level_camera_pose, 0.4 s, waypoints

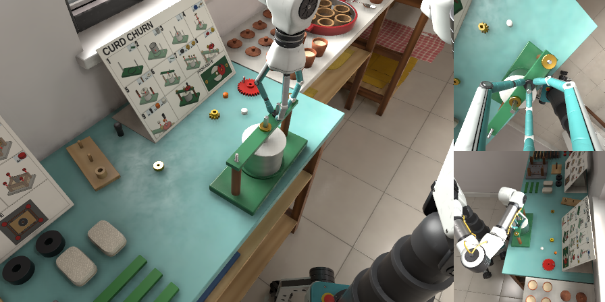R 128 591 632, 0 100 0, 88 0 -48, 20, tips 0 -16 199, 15 7 199, -14 8 199. Base. Camera 1556, 0 76 65, 100 0 0
R532648408500600500588500452020t500500500i500500500m500500500 B500500500

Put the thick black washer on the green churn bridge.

R532648408499600500587501452022t500499500i501501500m499500501 B500501500
